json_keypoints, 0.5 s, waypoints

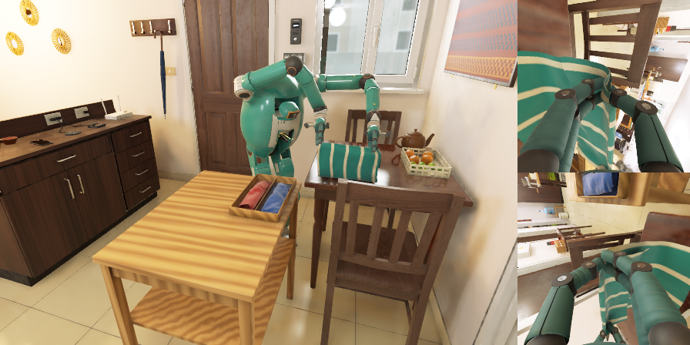R 466 -15 941, 67 -51 -54, -44 31 -84, 0, tips 0 -7 146, 12 4 148, -12 7 148. L 641 171 916, 62 -58 -53, 38 -37 85, 0, tips 0 9 146, 12 -4 147, -12 -3 148. Base. Camera 1529 -917 1356, -82 42 -39, 47 88 -1
{"right": {"points": [384.8, 45.7, 1005.0, 469.9, -18.5, 949.0, 461.2, -12.2, 932.1], "thumb": [0.0, -7.3, 146.0], "index": [11.5, 4.2, 147.7], "middle": [-11.5, 6.7, 147.6]}, "left": {"points": [566.8, 240.6, 979.5, 645.0, 167.2, 924.7, 637.4, 174.6, 907.7], "thumb": [0.0, 8.9, 146.1], "index": [11.5, -4.0, 147.3], "middle": [-11.5, -2.7, 147.8]}, "base": [0.0, 0.0, 0.000]}

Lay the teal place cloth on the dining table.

{"right": {"points": [413.4, 22.6, 937.9, 496.1, -44.7, 882.0, 487.6, -38.1, 865.1], "thumb": [0.0, 5.5, 140.3], "index": [11.5, -7.0, 142.7], "middle": [-11.5, -3.4, 143.0]}, "left": {"points": [598.8, 213.3, 908.2, 675.7, 138.5, 853.4, 668.2, 146.0, 836.4], "thumb": [0.0, -4.3, 140.5], "index": [11.5, 5.5, 142.9], "middle": [-11.5, 8.7, 142.5]}, "base": [-0.1, 0.0, 0.000]}
